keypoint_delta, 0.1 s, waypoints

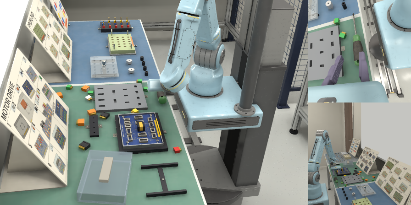R 71 785 1319, -11 66 74, 99 1 15, 40. Base. Camera 852, 2 54 84, 100 -4 0

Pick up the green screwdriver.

R514533495496490508496490510 B500500500
